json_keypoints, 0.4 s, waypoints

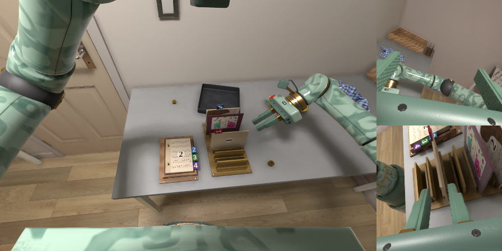R 461 -260 144, -21 75 -63, 97 8 -24, 26. L 354 -117 575, 15 -99 -7, -96 -16 23, 110. Base. Head 0 54. Camera 129 0 594, 59 0 -81, 0 -100 0
{"right": {"points": [486.1, -349.0, 220.2, 438.5, -261.3, 149.8, 482.7, -257.8, 139.0]}, "left": {"points": [335.5, 0.9, 583.3, 291.4, -128.1, 589.9, 416.0, -106.8, 559.7]}, "base": [0.0, 0.0, 0.000], "head": [-0.002, 0.942]}

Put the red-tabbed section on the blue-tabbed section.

{"right": {"points": [479.5, -323.1, 193.0, 431.8, -237.7, 119.9, 476.2, -233.5, 110.1]}, "left": {"points": [335.2, 1.0, 583.4, 291.1, -127.9, 590.0, 415.7, -106.6, 559.9]}, "base": [0.2, -0.1, 0.000]}
